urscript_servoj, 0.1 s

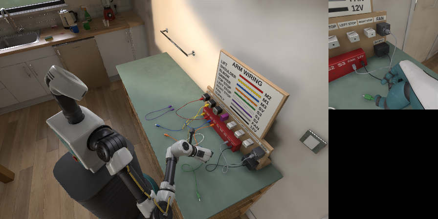R joints -20 54 127 0 -76 126, 413 -440 111, 58 11 -81, 19 -98 0, 15, tips 15 26 124, 15 67 125, 6 44 74, -10 40 66, -21 39 60. Torso joints 350. Base. Camera -125 -630 1039, 51 47 -72, 62 -78 -6
servoj([-0.3525, 0.9369, 2.2122, 0.0033, -1.3214, 2.2001])
rq_move(216)
set_thumb([0.015, 0.026, 0.124])
set_index([0.015, 0.067, 0.125])
set_middle([0.006, 0.044, 0.074])
set_ring([-0.010, 0.040, 0.066])
set_little([-0.021, 0.039, 0.060])
set_torso([0.350])
set_base([0.000, 0.000, 0.0000])

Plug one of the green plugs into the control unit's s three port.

servoj([-0.3379, 0.9106, 2.2039, -0.0044, -1.3211, 2.1744])
set_index([0.016, 0.067, 0.126])
set_little([-0.021, 0.040, 0.060])
set_base([0.000, 0.000, -0.0001])
